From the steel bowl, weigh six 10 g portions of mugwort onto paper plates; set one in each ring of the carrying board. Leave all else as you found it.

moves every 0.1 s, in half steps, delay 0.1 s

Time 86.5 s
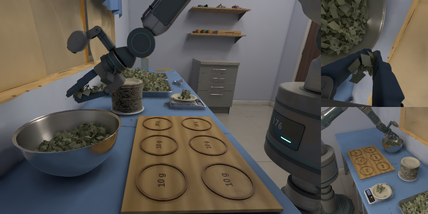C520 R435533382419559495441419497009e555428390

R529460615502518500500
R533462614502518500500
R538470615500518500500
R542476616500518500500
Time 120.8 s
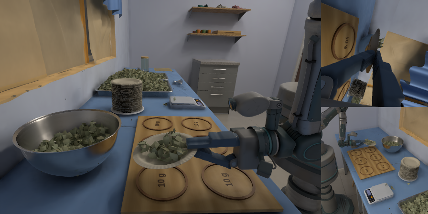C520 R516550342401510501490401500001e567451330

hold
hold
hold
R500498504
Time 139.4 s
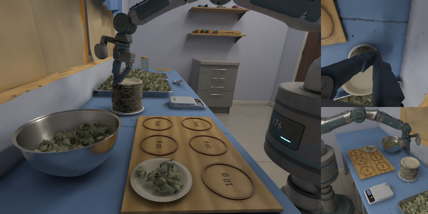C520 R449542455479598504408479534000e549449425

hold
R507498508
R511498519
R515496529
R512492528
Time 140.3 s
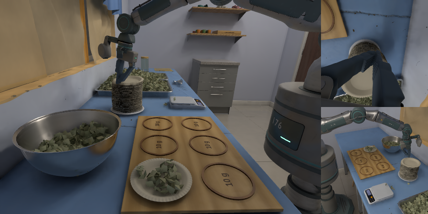C520 R452542461479598503408479534000e550449427

R504498505
R506498511
hold
R505496502
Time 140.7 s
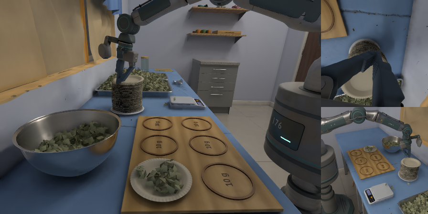C520 R452542462479598504408479534000e550449428

hold
hold
R506496506
R507496514
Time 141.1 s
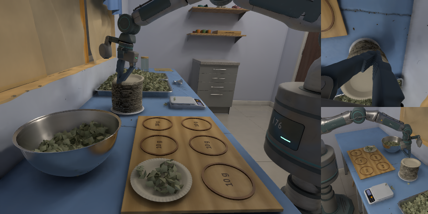C520 R452542463479598504408479534000e551449428

hold
R506498504
R503498497
hold
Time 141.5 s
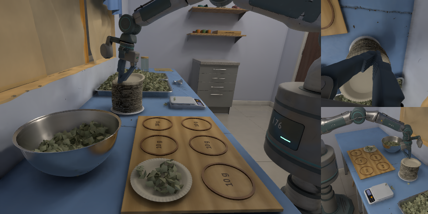C520 R453542465479598504408479534000e551449429

hold
R502494493
R500490489
R500474489
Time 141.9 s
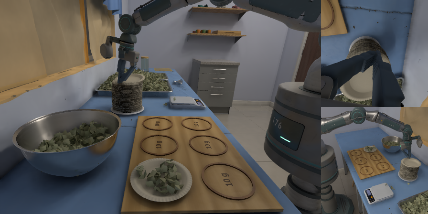C520 R453542464479598504408479534000e551449429

R501460496
R502464499
hold
hold
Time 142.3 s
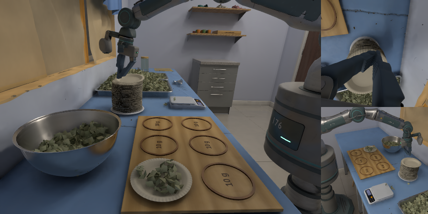C520 R452536463479598504408479534000e552447428

hold
hold
R515488512493486505500
R527482526488474509500
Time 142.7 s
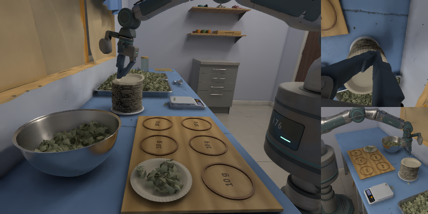C520 R452536463479598503408479533000e551447428

R537476541485466511500
R535478536485466512500
R534478534485466515500
R533478534486468518500
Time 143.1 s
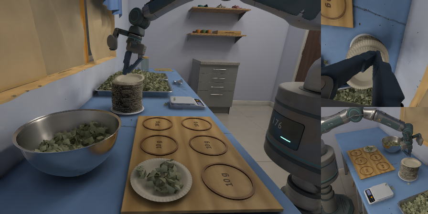C520 R458533471473596488404475514000e557443436

R535478535488468521500
R535480535488470524510
R536484538491470526506
R536488538491472527509
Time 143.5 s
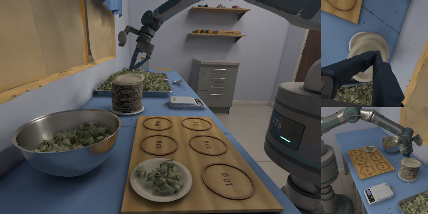C520 R465529479463589474408461496000e563441444

R534492538493474529500
R535496537495476532510
R535498537497478532500
R535500538499480534505
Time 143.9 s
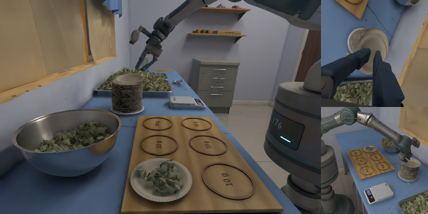C520 R471529487452579463420443482012e569441453

R535504540501482535500
R535504538505484537505
R535502538505486539500
R533500535507488536500
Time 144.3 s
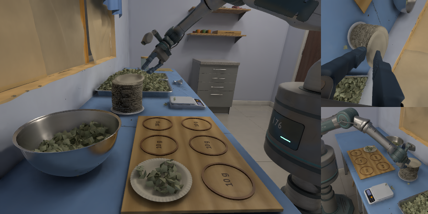C520 R478530495439566457439426473022e575443461

R523500523505494524500
hold
hold
hold
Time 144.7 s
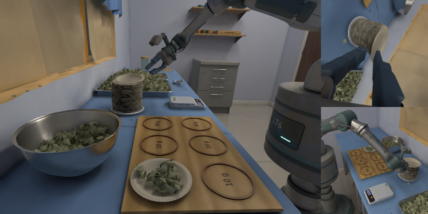C520 R481530499432558456451419469022e579444465

hold
R485514486
R468528472501498503500
R459532464
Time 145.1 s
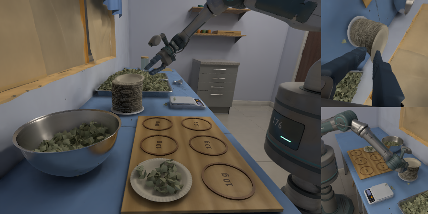C520 R480532498432559456450419469022e579445465

R466520471
R475506479
R482500481
R485492486
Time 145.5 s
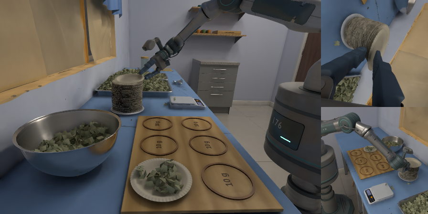C520 R472536492432558455452418468022e574449463

R489486488
R495486492
hold
hold
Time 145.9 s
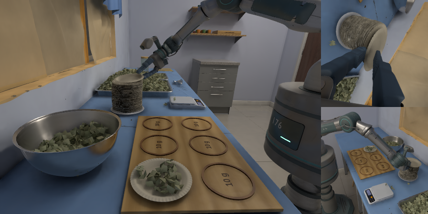C520 R470535491432558455452419468022e573449462

R503496499500500500478
hold
hold
hold
R502498497
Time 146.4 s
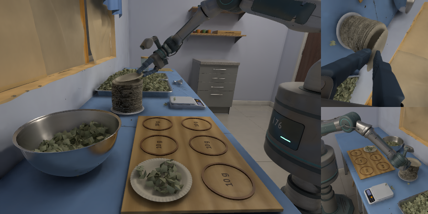C520 R470535491432558455451419468005e573449462

hold
R502498497500500500500
R503484499495500508500
R504470501489500517500
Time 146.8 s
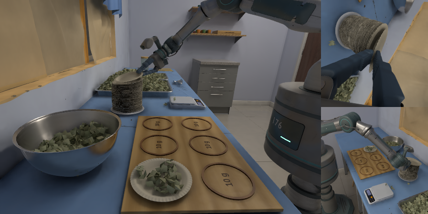C520 R470534491431557455452418469005e573449462

R508460503486500522500
R509458501485500523500
R507458500485500523500
R506462499485500524500
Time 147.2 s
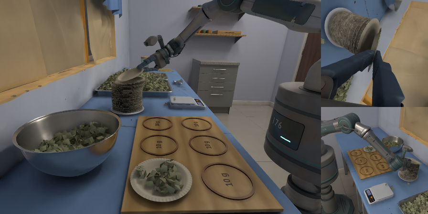C520 R471528491424543451464410477002e575450464

R504472500490500515500
hold
R503492499499500502500
hold
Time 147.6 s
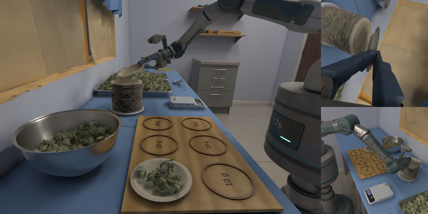C520 R471523492421531448474405483001e576451466

hold
R504482498509504489500
R506468499518506476500
R507454500524510470500
R511458502523510470500
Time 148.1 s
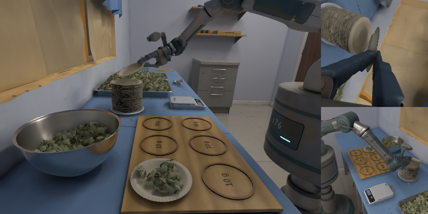C520 R472521492422539451467408479001e577445464

R510458503524512472500
R510458506525514475500
R514458508526514478500
R520460508526516480500
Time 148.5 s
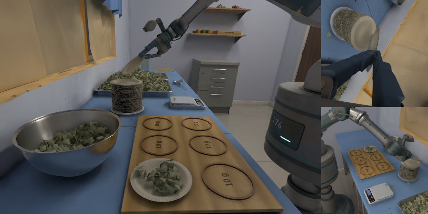C520 R473513493428560466448420469001e580430455

R528468511526518479500
R536476512524518480500
R541488515523518482500
R545500518522518483500
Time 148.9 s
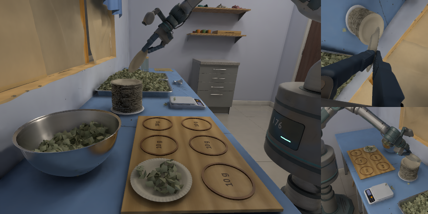C520 R478507496434574486435434463001e584418446

R546512515521518484500
R546516514520518484500
R543518511521516486500
R542520512520514487500
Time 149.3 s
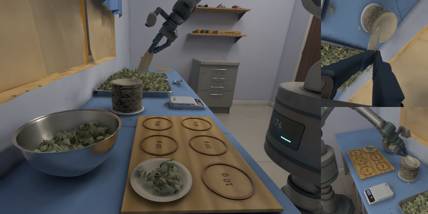C520 R486509499442581505424447463001e587411441

R542522512520512489500
R542522513520512493500
R541520510520512495500
R541520510519510496500
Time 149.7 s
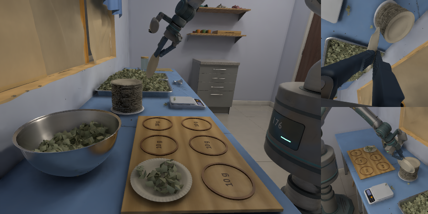C520 R494513502448583521417458463001e589408437

R539520509519508496500
R541522508517506497500
R542520506516506501500
R541520508514504503500
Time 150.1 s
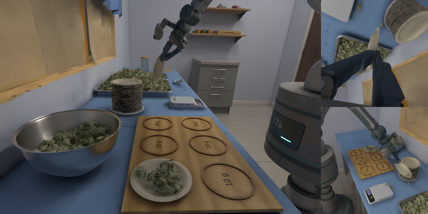C520 R502518504452581534414464463001e590406435

R537518507512504502500
R532516506510502502500
R530516503508502503500
R534516506507500507500
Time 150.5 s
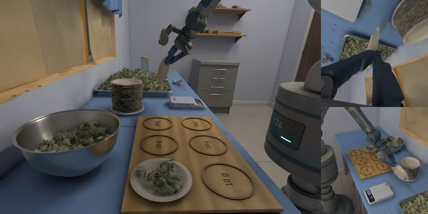C520 R508522506451576542414466463001e591405435

R537520506507500509500
R540520504504500511500
R538520502504500511500
R538520501502500512500
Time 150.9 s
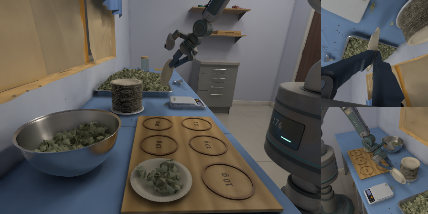C520 R514526507447572545416463461001e593406437

R538522501501498512500
R538520502499498514500
R538520501497498516500
R538520499495498518500
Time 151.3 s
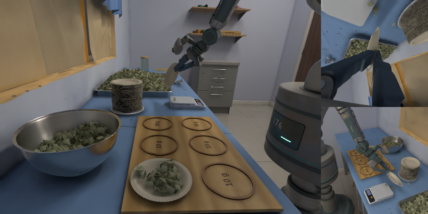C520 R521531507441567545420456460001e595407442

R536522498491498517500
R536520497489498520500
R536520497488498520500
R538522494486498522500
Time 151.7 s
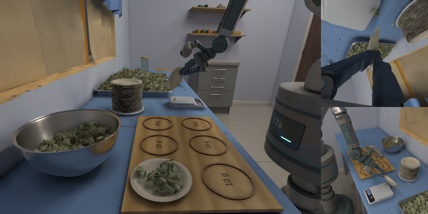C520 R528535508432561541427444462001e598410449

R536522495484498522500
R536522495481498523500
R536520494481498523500
R536520493480498524500
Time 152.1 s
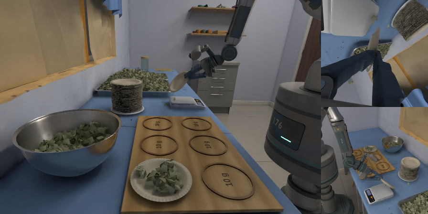C520 R535540507423555533437430468001e602416458

R536520493478498526500
R535520492475496527500
R537520492475496527500
R537520491473494528500
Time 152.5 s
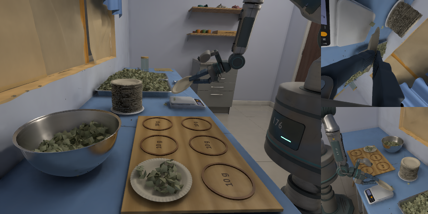C520 R542544506414545524450416480001e608424469

R535520491473494528500
R535520489474492530500
R533518488473492527500
R525512491482494520500
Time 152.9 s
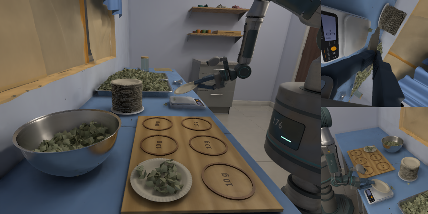C520 R549549504406531513468405495001e616436479

hold
hold
hold
hold
